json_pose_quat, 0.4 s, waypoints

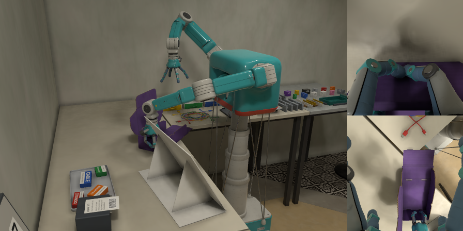R 333 -229 1113, -2 0 -100, 1 100 0, 126, tips 0 -86 115, 86 0 115, 0 87 114, -77 0 122. L 557 104 852, 0 1 -100, 100 -3 -1, 11, tips 0 4 120, 8 0 113, 0 -20 119, -19 0 119. Base. Camera 888 1508 1538, -28 -90 -34, -95 31 -1
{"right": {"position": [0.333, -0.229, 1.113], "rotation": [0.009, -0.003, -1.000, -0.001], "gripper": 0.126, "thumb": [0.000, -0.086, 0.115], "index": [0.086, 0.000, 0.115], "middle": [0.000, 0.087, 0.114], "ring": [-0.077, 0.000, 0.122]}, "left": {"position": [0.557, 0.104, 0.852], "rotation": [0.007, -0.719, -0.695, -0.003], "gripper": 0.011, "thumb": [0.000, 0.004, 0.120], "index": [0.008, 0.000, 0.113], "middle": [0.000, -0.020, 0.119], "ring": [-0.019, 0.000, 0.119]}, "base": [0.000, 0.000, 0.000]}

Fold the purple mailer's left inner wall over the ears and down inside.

{"right": {"index": [0.086, 0.000, 0.116], "ring": [-0.081, 0.000, 0.121]}, "left": {"position": [0.565, 0.098, 0.850], "rotation": [0.004, -0.745, -0.667, -0.006], "gripper": 0.000, "thumb": [0.003, -0.023, 0.094], "index": [-0.001, 0.000, 0.107], "middle": [0.007, 0.000, 0.108], "ring": [-0.004, 0.016, 0.110]}}
